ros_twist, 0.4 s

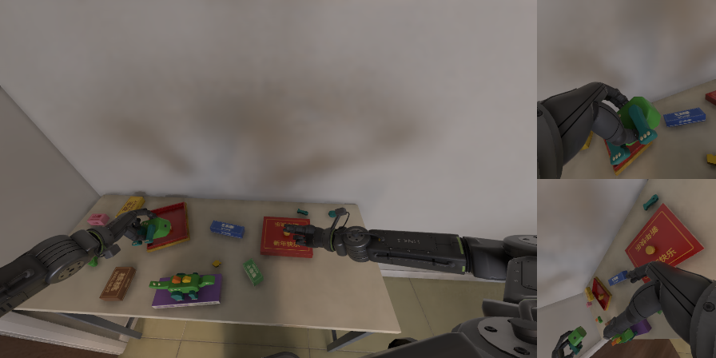R 445 -148 209, 34 94 6, 52 -13 -85, 81, tips 13 -11 103, 20 89 104, 5 89 105, -8 33 56, -18 33 50. L 513 252 242, 22 -42 -88, -95 12 -29, 43, tips 13 -13 105, 19 -69 106, 5 -69 106, -7 -26 66, -16 -28 65. Base. Camera 133 -17 746, 70 -15 -70, -21 -98 0

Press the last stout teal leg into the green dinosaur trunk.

right_twist: {linear: {x: 0.084, y: -0.074, z: 0.068}, angular: {x: 0.42, y: 0.22, z: -0.62}}
right_gripper: {position: 0.056}
right_thumb: {thumb_x: 0.000, thumb_y: 0.038, thumb_z: 0.003}
right_index: {index_x: 0.000, index_y: -0.041, index_z: 0.002}
right_middle: {middle_x: 0.000, middle_y: -0.039, middle_z: 0.000}
right_ring: {ring_x: 0.000, ring_y: 0.000, ring_z: 0.000}
right_little: {little_x: 0.000, little_y: 0.000, little_z: 0.000}
left_twist: {linear: {x: 0.000, y: 0.000, z: 0.000}, angular: {x: 0.00, y: 0.00, z: 0.00}}
left_gripper: {position: 0.028}
left_thumb: {thumb_x: 0.000, thumb_y: 0.000, thumb_z: 0.000}
left_index: {index_x: 0.000, index_y: 0.000, index_z: 0.000}
left_middle: {middle_x: 0.000, middle_y: 0.000, middle_z: 0.000}
left_ring: {ring_x: 0.000, ring_y: 0.000, ring_z: 0.000}
left_little: {little_x: 0.000, little_y: 0.000, little_z: 0.000}
cmd_vel: {linear: {x: 0.000, y: 0.000}, angular: {z: 0.000}}
